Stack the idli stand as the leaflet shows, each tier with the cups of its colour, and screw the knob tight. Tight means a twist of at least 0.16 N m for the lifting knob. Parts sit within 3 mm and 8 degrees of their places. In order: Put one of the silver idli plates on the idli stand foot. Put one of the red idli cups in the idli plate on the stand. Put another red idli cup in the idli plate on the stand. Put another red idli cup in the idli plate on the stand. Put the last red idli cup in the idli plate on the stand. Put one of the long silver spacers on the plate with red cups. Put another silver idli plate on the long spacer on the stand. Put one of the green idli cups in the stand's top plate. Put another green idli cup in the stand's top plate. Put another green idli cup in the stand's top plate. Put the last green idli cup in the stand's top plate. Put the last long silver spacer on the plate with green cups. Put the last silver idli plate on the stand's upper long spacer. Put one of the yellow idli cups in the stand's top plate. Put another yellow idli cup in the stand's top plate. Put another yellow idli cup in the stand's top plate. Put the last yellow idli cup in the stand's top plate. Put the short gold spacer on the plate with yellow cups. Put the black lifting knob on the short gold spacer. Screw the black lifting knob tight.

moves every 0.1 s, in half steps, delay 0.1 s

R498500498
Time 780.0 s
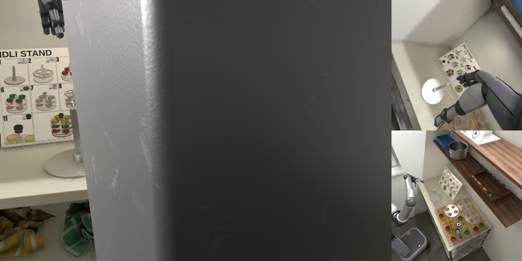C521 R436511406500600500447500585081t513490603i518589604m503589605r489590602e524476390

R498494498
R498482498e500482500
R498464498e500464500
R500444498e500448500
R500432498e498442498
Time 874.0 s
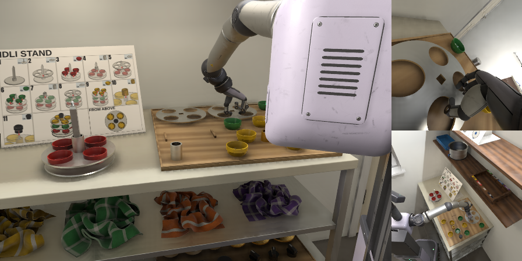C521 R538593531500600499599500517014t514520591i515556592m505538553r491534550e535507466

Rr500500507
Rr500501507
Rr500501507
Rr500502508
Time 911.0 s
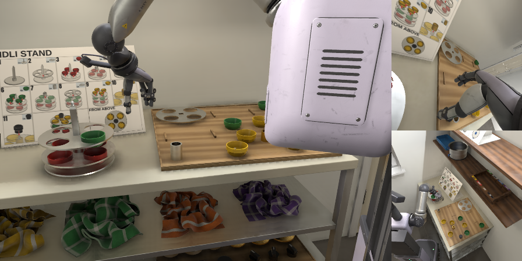C521 R467562457501600499555500583069t513499605i520579606m505580606r492534555e504466422

R644512595500542500500e554486556
R644514595502542500500
R642516595502542500500
R642520595502544498500
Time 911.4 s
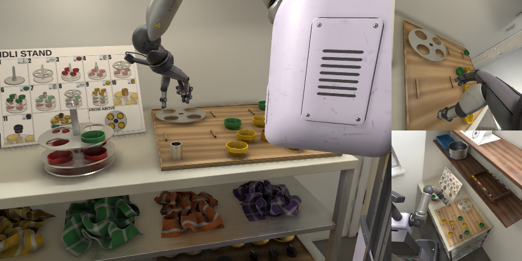C521 R490564473500600499573501568069t513499605i520579606m505580606r492534555e513463431

R642524595502544498500
R642530595502542500500e548524563
R640536593502542500500e546534565
R635544589502540500500e543544566
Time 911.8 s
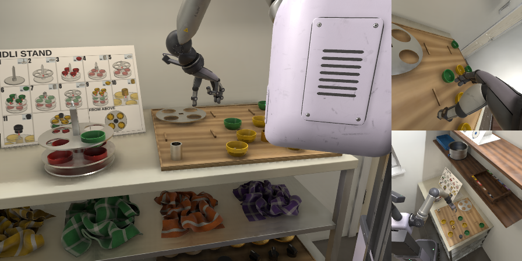C521 R512568489500600499587500548069t513499605i520579606m505580606r492534555e522465441

R615556575500534498500e534556564
R590562558500526498500
R556548534502516498500
R527526516502508500500
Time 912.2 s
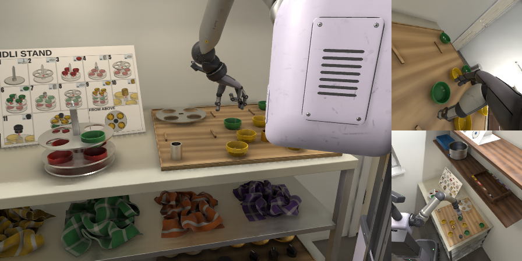C521 R530577501500600499595500531069t513499605i520579606m505580606r492534555e528472452

hold
hold
hold
hold
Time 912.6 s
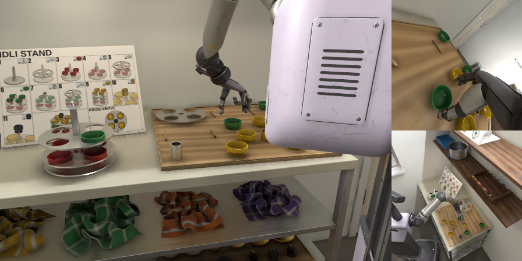C521 R532580503500600500596500529069t513499605i520579606m505580606r492534555e529475454

hold
hold
hold
R498498498
R496498497
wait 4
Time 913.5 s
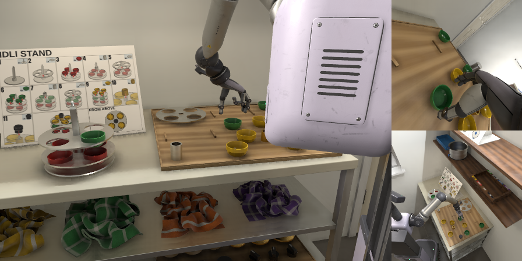C521 R532580503500600500596500529069t513499605i520579606m505580606r492534555e529475454

R500516498
R500534498
R500548498
R500548498
R500534498
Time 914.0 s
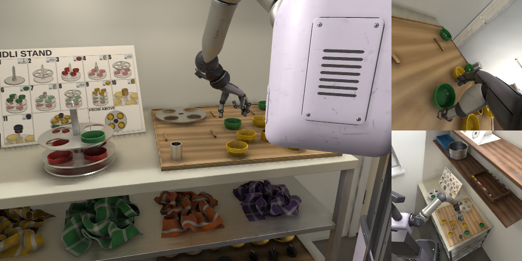C521 R532584502500600500596500529069t513499605i520579606m505580606r492534555e528478455

hold
hold
hold
hold
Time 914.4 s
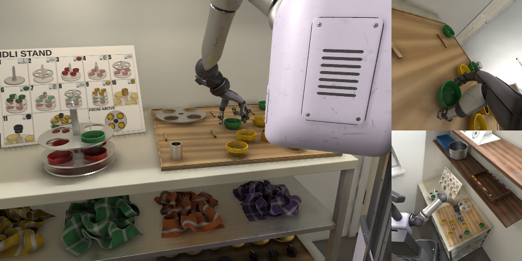C521 R532588502500600500596500529069t513499605i520579606m505580606r492534555e527482457

R500500498t500505500i500496500m500496500
hold
R500500498t500505500i500496500m500495500
Rt500504500i500496500m500495500
Rt500505500i500498500m500498499
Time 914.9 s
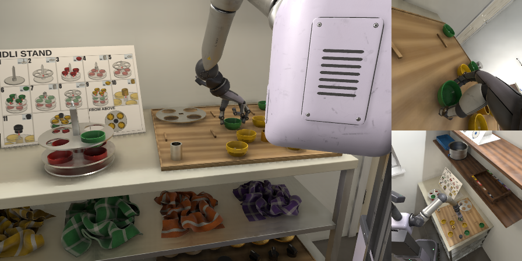C521 R532588502500600500596500529059t513504605i520575606m505575606r492534555e527482457

Rt500516499i500493500m500493499r500500498
R500496498t501526497i499488500m500488498
R500490498t501523497r500500497
R500472498t501518498i499490500m500490499
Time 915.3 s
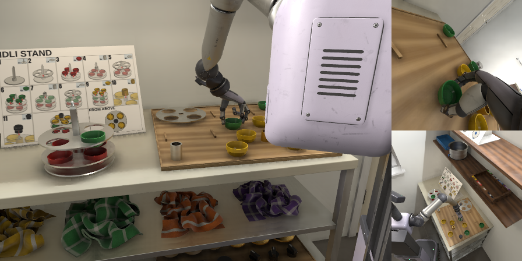C521 R532588502500600500596500529052t513508605i520573606m505573605r492534553e527482457

R500454498t501513499i500492499m500493499r500500498
R500438498t501509499i500494499m500495499r500500498e512458482
R500434498t500507500i500496500m500496500r500500498
R500450498t500505500i499497500m500497500r500500498
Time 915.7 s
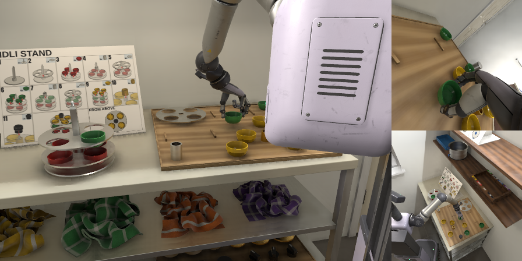C521 R532582503500600500596500529053t513507605i520573605m505572605r492534551e528478455

Rt500504500i499498500m500498500r500501499
R500488498r500501500
Rr500501501
hold
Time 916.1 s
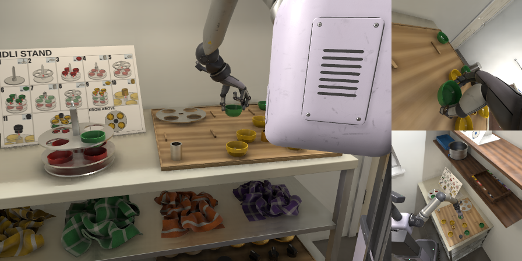C521 R532577502500600500596500529054t513506605i520573605m505573605r492535549e529473453

R500498498r500500501
R484486490500490500500
R456466476500472500500
R416446460500450500500
R385436443500430500500
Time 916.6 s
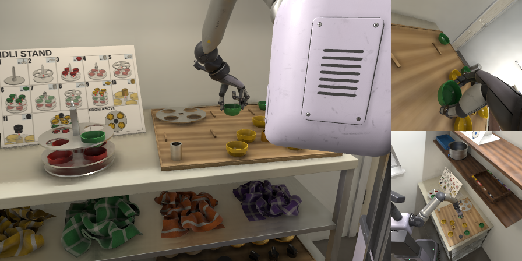C521 R530575502500600500594500534054t513506605i520573605m505573605r492535551e529472452

R363438433500416500500e463442425
R354444429500408500500
R350450428500404498500
R348454427500402500500
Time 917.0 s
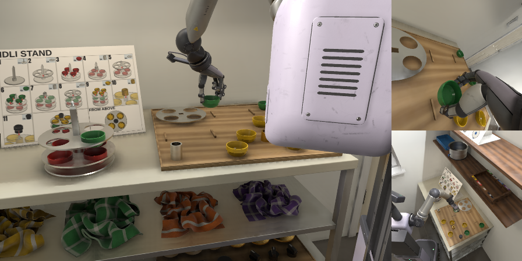C521 R510566492500600500572500570054t513506605i520573605m505573605r492535551e524462440

R346458425500400500500
R344460424500398500500
R344464424500396500500e489488465
R344470424500394500500e488496477
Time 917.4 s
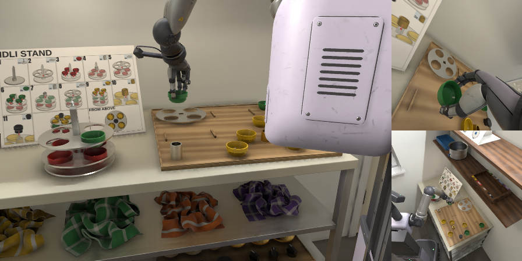C521 R485559481501600500524500597054t513506605i520573605m505573605r492535551e520457432

R342476424500392502500e486506491
R342484424498390502500e484516509
R342496426498390502500
R344514426500390502500
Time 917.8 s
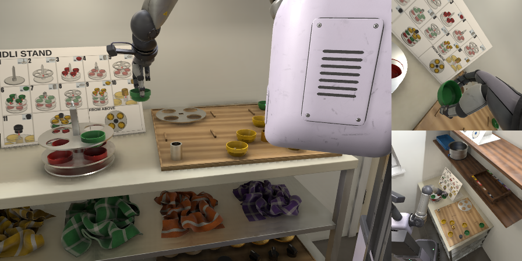C521 R460555469501600500465500594054t513506605i520573605m505573605r492535551e518458429

R362536436500402502500
R392562451500422502500
R429564469499450504500
R464548484499474504500
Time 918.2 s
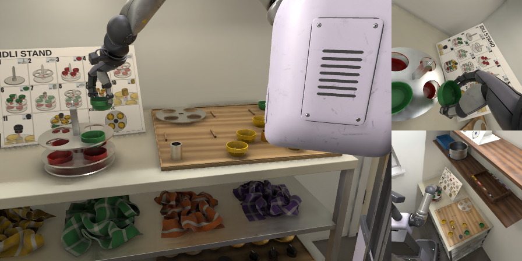C521 R437559458501600500421501561054t513506605i520573605m505573605r492535551e512467435

hold
hold
hold
R502498500500500500500
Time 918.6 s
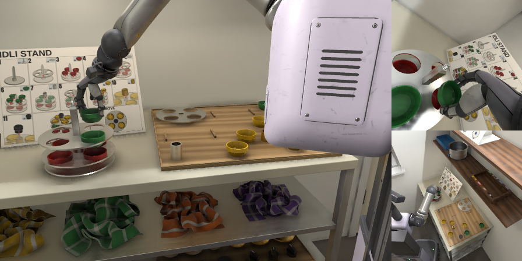C521 R432565456500600500414500551054t513506605i520573605m505573605r492535551e508472436

hold
R500498498
hold
hold
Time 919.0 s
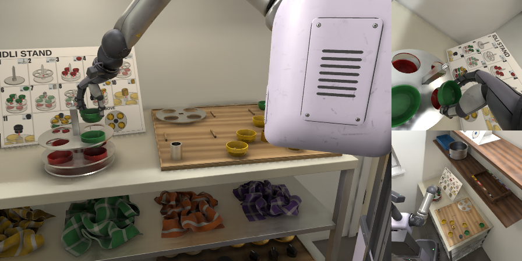C521 R432566456500600500414500551054t513506605i520573605m505573605r492535551e508472436

R500518498502500498500
R502536498505500497500
R502548498
R500544498
R500530498
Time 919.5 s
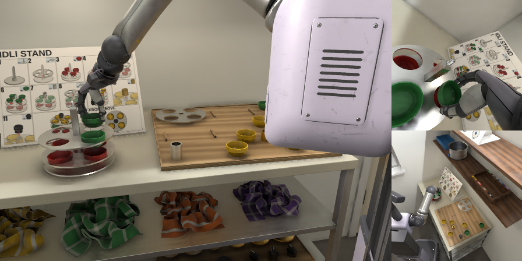C521 R432570457501600502414500551054t513506605i520573605m505573605r492535551e505474435

hold
R502504498500500500500
hold
hold
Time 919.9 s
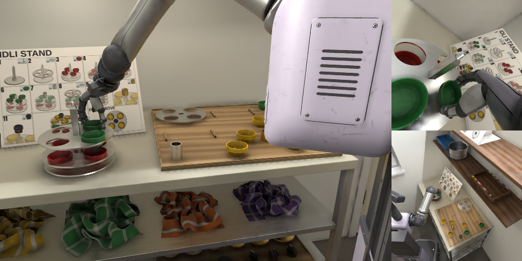C521 R432574457501600502414500551054t513506605i520573605m505573605r492535551e503476435

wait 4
R502498498
hold
hold
hold
R501496496t500503500i500498500m500499500
R501494496t500501500i500499500
Rt500499500i500501500m500501500
R502488498t500498500i500502500m500502500
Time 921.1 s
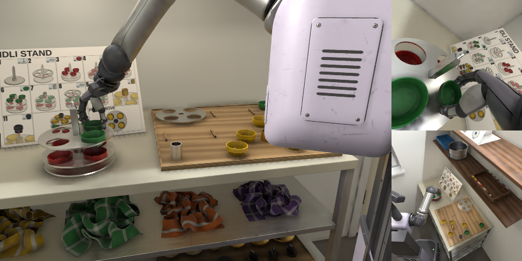C521 R432574457501600502414500551055t513505605i520573605m505573605r492535551e503476435

R502460498t500497500i500504500m500504500
R511432506500502500500t500496500i500505500m500505500
R547428530502510498500t500495500i500505500m500505500r500499502e547444500
R592448560502518498500r500499503
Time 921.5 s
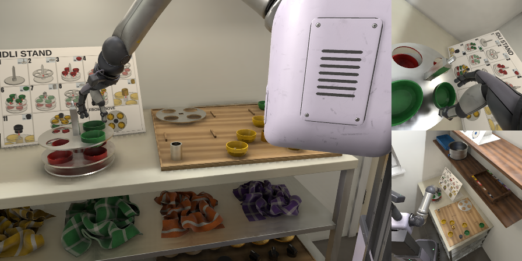C521 R433568458501600502414500552064t513502605i520578605m505577605r492535551e505473434

R627474586505524497500i500501500r500499504
R643490597505528497500r500500503
R648500602505530495500
R651504601505530495500e598488559
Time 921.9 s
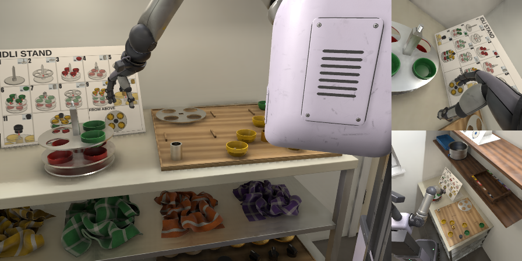C521 R452563471503600504422500562069t513499605i520580605m505580605r492534555e515465437

R650506603505530495500e598496557
R651508601505530495500e598502551
R648510602503532495500e588504541
R648512602503532495500e577508530
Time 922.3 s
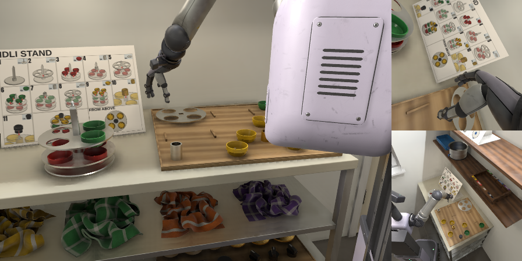C521 R476564488506600506433500575069t513499605i520580605m505580605r492534555e532463446

R648512602503530495500e568510526
R648514602505530495500
R648514602505530495500e535512518
R646514602503532495500e519516516
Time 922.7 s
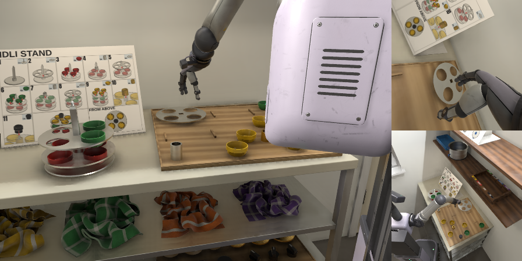C521 R500566505509599506447500585069t513499605i520580605m505580605r492534555e544465451

R646514604504532493500
R646514604504532493500
R648516604504532493500
R648518604503532495500
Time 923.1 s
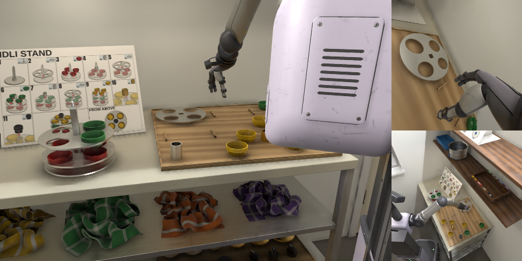C521 R524569522514599505463500593069t513499605i520580605m505580605r492534555e547468454

R648520604503532495500
R645522606503530495500
R645524606503530495500
R640526603503530495500
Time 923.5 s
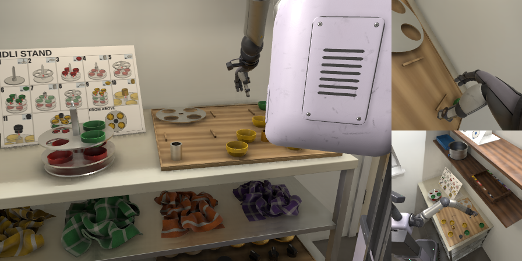C521 R548573540517598503480500598069t513499605i520580605m505580605r492534555e542477459

R626532592501528494500
R603534575501522494500
R568526547501516496500
R536514522502508498500
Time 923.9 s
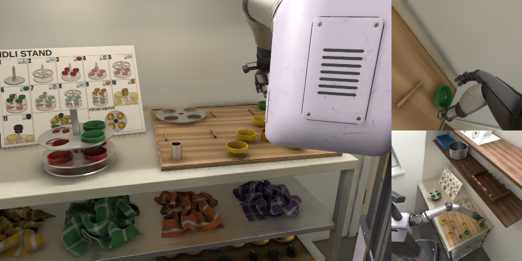C521 R568578554520598500494501600069t513499605i520580605m505580605r492534555e542499467

hold
R502498498
hold
hold
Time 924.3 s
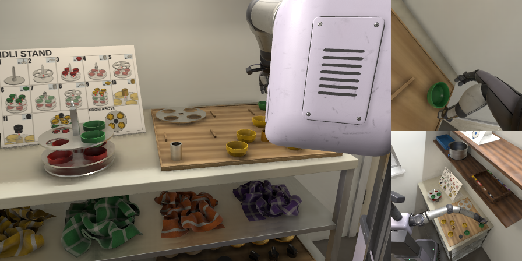C521 R571579556521598501496500600069t513499605i520580605m505580605r492534555e545505468

hold
hold
hold
R497498495
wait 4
R498514498
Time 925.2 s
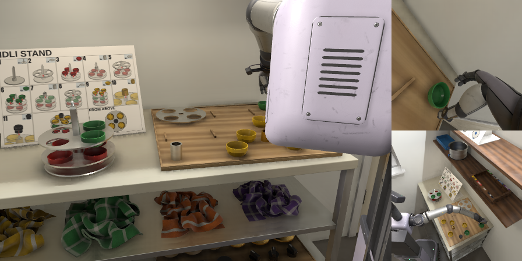C521 R570580556521598501496500600069t513499605i520580605m505580605r492534555e544505468

R498532500
R498546498
R500548498
R501534496
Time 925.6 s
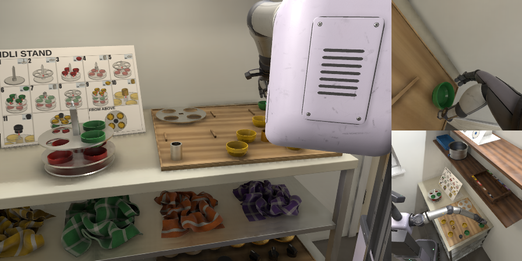C521 R570585556521598501496500600069t513499605i520580605m505580605r492534555e545508468

hold
hold
hold
hold
R498498498t500505500i500495500m500495500
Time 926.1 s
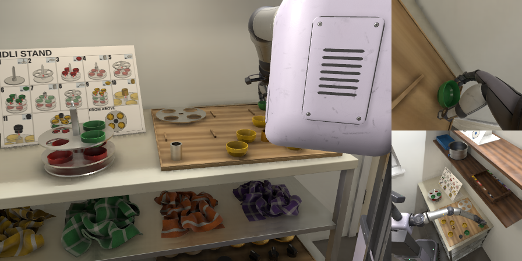C521 R570588556521598501496500600069t513499605i520580605m505580605r492534555e546511468

R498500498
Rt500505500i500495500m500495500
Rt500502500i500499500m501500500
Rt500509500i500495500m500496499r500500499
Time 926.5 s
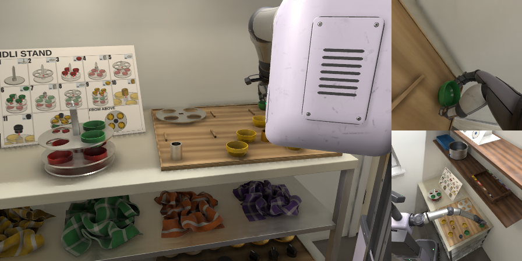C521 R570589556521598501496500600058t513504605i520574605m505575605r492534555e546512468

Rt500503500i500498500m500498500r500500501
R501494496t500509500i500495500m500495500r500500499
R499488496t501518499i499490500m500491499r500500498
R498472498t501521498i499489500m500490499
R498454498t501518498r500500498
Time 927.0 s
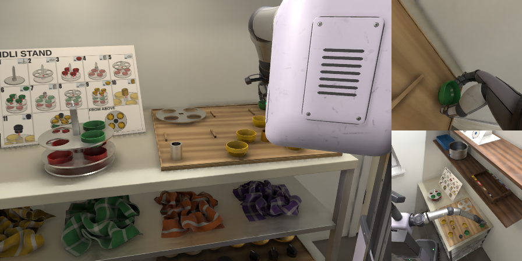C521 R570588556521598501496500600053t513507605i520572605m505572605r492534554e546511468

R498438498t501514499i500492500m500493499r500500498e484462497
R499432496t500511499i500494500m500494499r500500498e480460496
R501448496t500509500i500495500m500495500r500500498
Rt500507500i499496500m500496500r500500498
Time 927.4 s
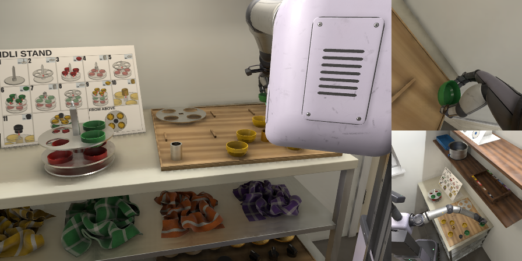C521 R570579556521598501496500600053t513507605i520572606m505572605r492534551e544506468

Rt500506500m500497500r500500498
Rr500501498
Rt500509500m500496499
Ri500495500r500501499
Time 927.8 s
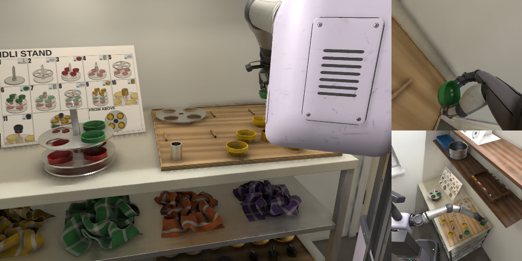C521 R570577556521598501496500600054t513506605i520572605m505572606r492534549e543504467

R490478490500496500500t500510499r500501499
R474442478500490500500t501511499m500495499
R447408458498478500500r500501499
R419390436498464500500t501509500m500496500
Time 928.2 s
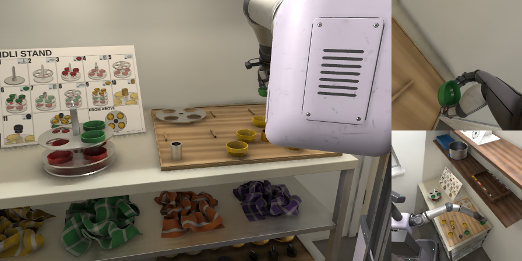C521 R568573555521598501493500600054t513506604i520572606m505572605r492536548e542500467

R397390417498454500500t500506500i499496500m500497500
R383400404498446500500t500505500i499497500m500498500r500499501
R376410398496444499500t500504500i500498500r500499502
R371420395496442499500t500503500i500498500m500499500r500499503e493390417
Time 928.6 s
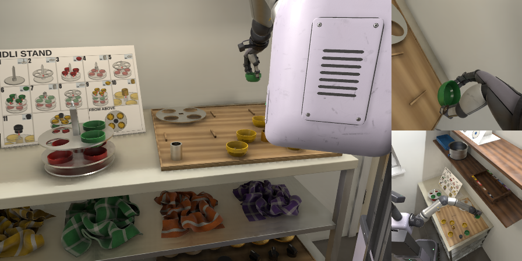C521 R552556543520598506469501595054t513506604i520572605m505572605r492536548e538477458

R367426393496442499500t500504500e489408416
R364432390496442499500t500505500m500498500e487420416
R362438387498442500500t500507500i500497500e485432417
R362442387498442500500m500497500
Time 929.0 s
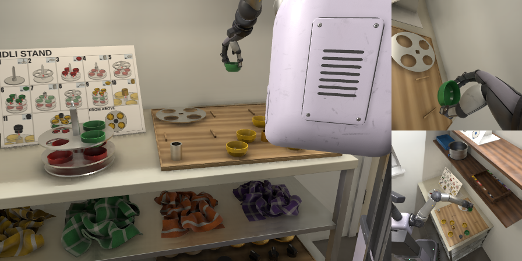C521 R531544526518598510441502581055t513506604i520573605m505573605r492535550e537460444

R362446387498442500500r500500499
R360450387498442500500t500506500
R361454385498442500500t500505500i499497500
R361458383498444500500e472476431
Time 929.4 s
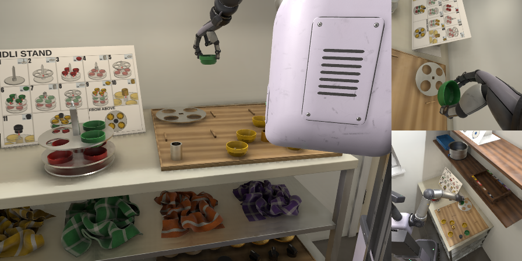C521 R509536509514598515419503558054t513506604i520573605m505573606r492535550e535451431

R361460383498444500500m500498499r500500501
R361464383498446500500
R361468383498446500500
R361472381500448500500e469498451
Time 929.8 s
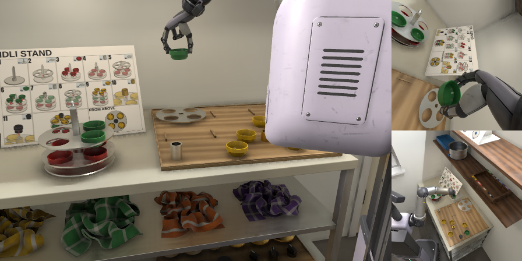C521 R486529491510598519405504531054t513506604i520573605m505573605r492535550e530447420

R362478379500448502500t500506500m500497500e464502456
R362482379500450502500r500500499
R362488379500450502500i500496500
R364494380500452502500
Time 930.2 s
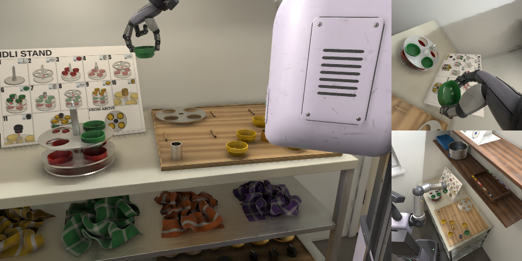C521 R464526472504598521400503503054t513506604i520573605m505573605r492535550e525447412

R364502380499452504500
R366512380499454504500e442532486
R366526380499456504500t500505500i499497500e435540488
R369542383499458504500m501498500e428550493
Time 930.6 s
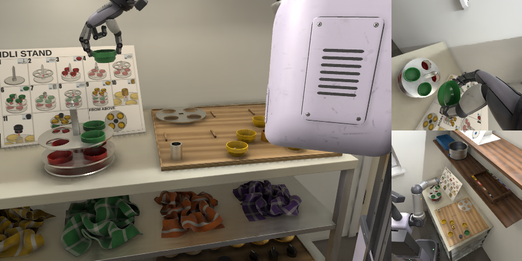C521 R442527453497598521403502476054t513506604i520572605m505573605r492535549e517451409

R378566389499460504500r500500501e426560503
R394594402497466504500i500497500e423570515
R417624426499474504500e429578528
R449650452499484504500t500506500e438580542
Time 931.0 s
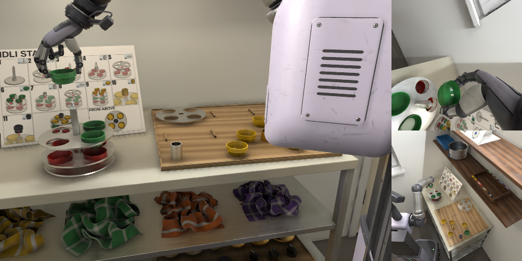C521 R422538436492598519410501456055t513506604i520573605m506573605r492535550e505460408

R474650476m500497500
R493632492t500505500
R500594498
R502552500
